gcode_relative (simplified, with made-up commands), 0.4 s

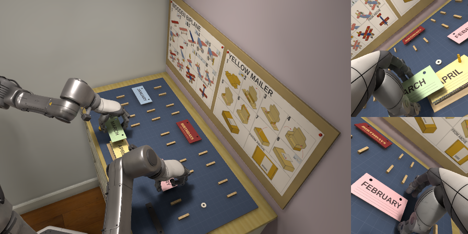R 545 -187 49, 0 0 -100, 99 -16 0, 66, tips 12 10 134, 26 92 136, 7 92 135, -11 44 71. L 491 118 79, 0 0 -100, -99 15 0, 54, tips 13 -14 134, 26 -84 135, 7 -85 135, -11 -44 70. Base. Camera 223 -576 868, 45 55 -70, 81 -58 7

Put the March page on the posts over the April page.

T1 G91 G1 X-0.1 Y-0.4 Z0.0 A0.0 B0.0 C0.0 S66.4
T2 G91 G1 X-12.4 Y-63.7 Z-2.3 A-0.4 B0.3 C0.5 S52.0
